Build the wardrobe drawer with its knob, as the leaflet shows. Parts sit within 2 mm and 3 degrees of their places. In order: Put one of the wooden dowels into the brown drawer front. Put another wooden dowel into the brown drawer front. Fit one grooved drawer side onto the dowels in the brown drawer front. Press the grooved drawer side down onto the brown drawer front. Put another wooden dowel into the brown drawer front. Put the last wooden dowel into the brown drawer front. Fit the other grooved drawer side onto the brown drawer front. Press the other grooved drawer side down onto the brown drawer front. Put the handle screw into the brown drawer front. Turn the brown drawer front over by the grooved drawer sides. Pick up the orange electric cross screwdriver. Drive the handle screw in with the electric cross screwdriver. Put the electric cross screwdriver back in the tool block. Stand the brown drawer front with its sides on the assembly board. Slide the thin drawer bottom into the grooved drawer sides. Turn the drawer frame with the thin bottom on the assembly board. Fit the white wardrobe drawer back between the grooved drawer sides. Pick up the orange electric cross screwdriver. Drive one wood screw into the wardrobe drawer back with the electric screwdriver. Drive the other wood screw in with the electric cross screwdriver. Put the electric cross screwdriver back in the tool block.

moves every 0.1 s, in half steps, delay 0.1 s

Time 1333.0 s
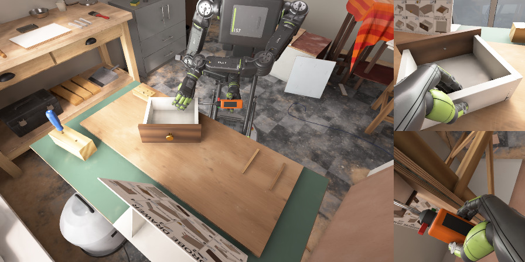C548 R547675460482453413505588452035t512521624i523572625m505572625r490543556l478542551e497672555 L478672459445584496501505600008t515464624i520440626m503440625r488418623l470412610e581629477

hold
R488496498498502502500 L516502490
R488496496
hold
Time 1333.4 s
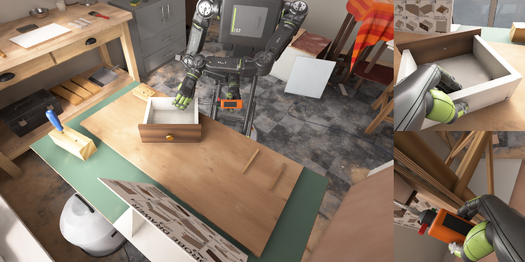C548 R547675460482454413506588452035t512521624i523572625m505572625r490543556l478542551e497672555 L478672459445584496501505600008t515464624i520440626m503440625r488418623l470412610e581629477

R486494496 L516502488
R486494496e490496492
R486494496
R486494496498504502500
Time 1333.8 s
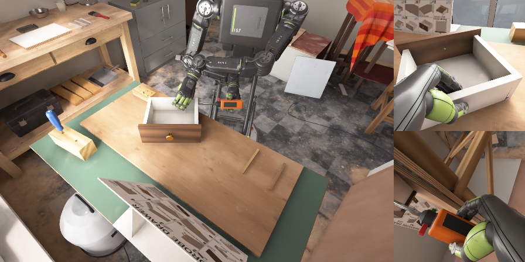C548 R547675459483454413506588452035t511521624i523572625m505572625r490543556l478542551e497672554 L478672459445584496501505600008t515464624i520440626m503440625r488418623l470412610e581629477

L518502488
R486494498498504504500
hold
R486496498
